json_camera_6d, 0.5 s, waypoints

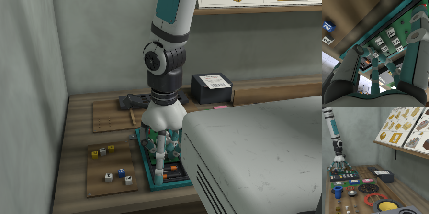R 9 110 731, 1 86 51, 98 -10 15, 18, tips 0 -17 147, 104 -33 137, 10 14 147, -11 14 147, -105 -34 136. Base. Camera 1289, 0 -89 -46
{"arm": {"position": [0.009, 0.110, 0.731], "rotation": [-0.183, -0.504, 0.844, 0.983, -0.098, 0.155], "gripper": 0.018, "thumb": [0.000, -0.017, 0.147], "index": [0.104, -0.033, 0.137], "middle": [0.010, 0.014, 0.147], "ring": [-0.011, 0.014, 0.147], "little": [-0.105, -0.034, 0.136]}, "base": [0.000, 0.000, 0.000]}

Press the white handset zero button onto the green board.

{"arm": {"position": [0.009, 0.104, 0.728], "rotation": [-0.183, -0.504, 0.844, 0.983, -0.099, 0.154], "gripper": 0.021, "thumb": [0.000, -0.018, 0.147], "index": [0.109, -0.036, 0.133], "middle": [0.011, 0.015, 0.147], "ring": [-0.012, 0.015, 0.147], "little": [-0.110, -0.036, 0.132]}, "base": [0.000, 0.000, 0.000]}
